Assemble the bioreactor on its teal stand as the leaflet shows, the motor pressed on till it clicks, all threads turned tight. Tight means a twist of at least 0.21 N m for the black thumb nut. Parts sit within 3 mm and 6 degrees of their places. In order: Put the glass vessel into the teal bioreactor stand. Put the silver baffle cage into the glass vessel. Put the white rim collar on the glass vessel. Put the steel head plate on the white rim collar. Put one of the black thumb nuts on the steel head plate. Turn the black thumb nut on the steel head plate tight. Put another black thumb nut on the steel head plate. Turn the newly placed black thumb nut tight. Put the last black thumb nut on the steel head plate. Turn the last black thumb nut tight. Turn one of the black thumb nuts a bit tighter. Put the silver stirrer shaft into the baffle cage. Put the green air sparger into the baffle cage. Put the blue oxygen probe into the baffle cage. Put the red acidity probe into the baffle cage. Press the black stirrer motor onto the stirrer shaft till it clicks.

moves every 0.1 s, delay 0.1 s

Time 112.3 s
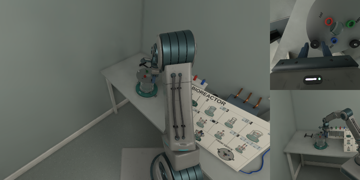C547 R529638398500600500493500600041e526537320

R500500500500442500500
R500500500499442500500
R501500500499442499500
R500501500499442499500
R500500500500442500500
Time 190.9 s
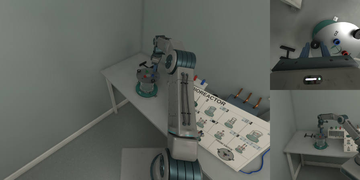C547 R537640431500600500460500409042e542564345

hold
R500492500
R500479500
R505467499502495498500
R514463496506488493500e504475483
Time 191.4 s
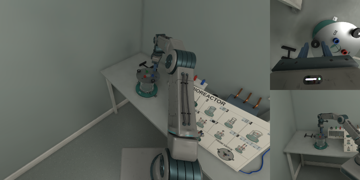C547 R537635431500600500459500409042e542562343

R527470494510479487500
R537484492513472481500
R542496492512467477500
R544500491511467474500
R544500491508468471500
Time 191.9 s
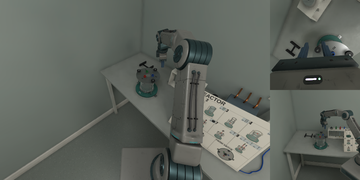C547 R552625429523594523505523403042e544544328

R544499490505470468500
R541498490503473467500
R539498491501477467500
R534498492500481471500
R525499495499486477500
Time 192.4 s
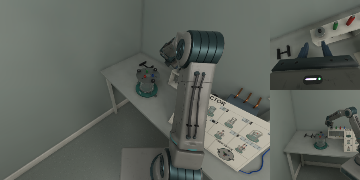C547 R573625424552571548559511420042e537536320

R516498497499492486500
R507499498500497493500
hold
R500500500
hold
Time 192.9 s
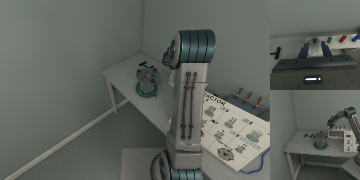C547 R579624423558561554568500427042e535536320

R501501501
R504508505
R509516511
R515522517
R519523519
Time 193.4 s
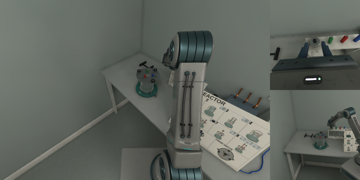C547 R581627425558561553568500427042e535538323

R518519516
R513514512
R507507506
hold
hold
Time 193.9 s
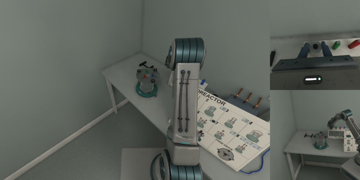C547 R588636432558562553568500426042e538546331

R499499500500499500466
hold
hold
R500500500
hold
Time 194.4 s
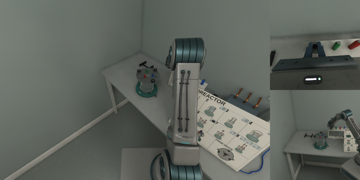C547 R588636432558561554568500427015e538546331

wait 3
R500501500
hold
hold
R500488500
R500473500
R501454500
R500445499
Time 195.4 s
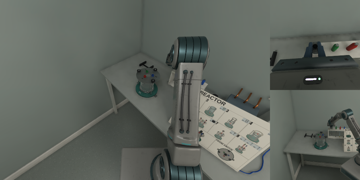C547 R588627432557562554568500427015e540542327

R500443499
R500448499
R500455500
R498461500
R485465498500496500500
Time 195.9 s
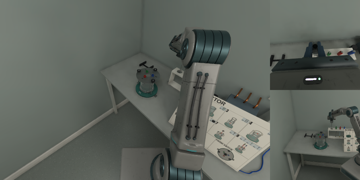C547 R587603432557562554568500427015e543535317

R469467495500491500500
R450471491500485499500
R436477489501482500500
R429486487500480500500
R426493487500479500500
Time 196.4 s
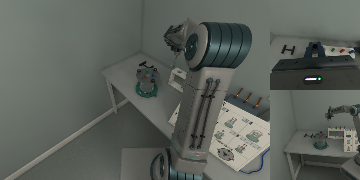C547 R563590427542562566584500446015e539527304

R426500487500479500500
R427504487500480500500
R431508487500481500500
R437511488500482500500
R456516492500488500500
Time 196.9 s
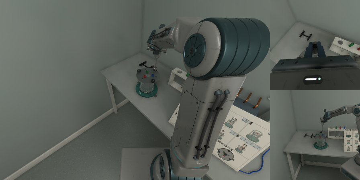C547 R528593420518561577597500477015e534523295

R476519495500493500500
R492515498
R499506499
hold
hold
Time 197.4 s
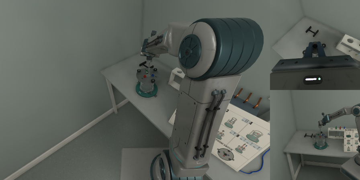C547 R521598419513562578599500483015e532523295

hold
hold
hold
R501498500
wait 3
R499507500
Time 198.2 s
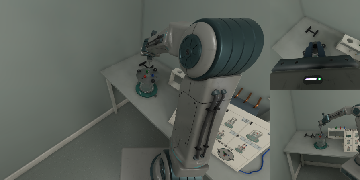C547 R522598419513562578599500483015e533523295

R499515501
R499520501
R500517501
R501510499
R501503499
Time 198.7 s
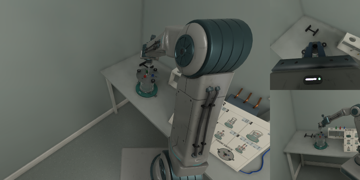C547 R521605420513562578599500483015e531525299

hold
hold
R500512500
R500526500
R500542500
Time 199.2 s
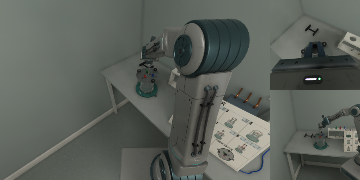C547 R521609420513562578599500483015e530526302

R500545500
R500541498
R500530499
R500516499
hold
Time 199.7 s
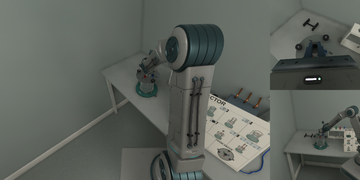C547 R521627419513562578599500483015e530530310

hold
hold
hold
R501501500
R501503499
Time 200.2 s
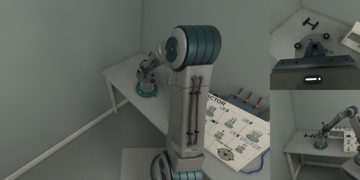C547 R521628419513562578599500483015e530531311

R501508499
R501510500
R501512500
R500511500
R500508501
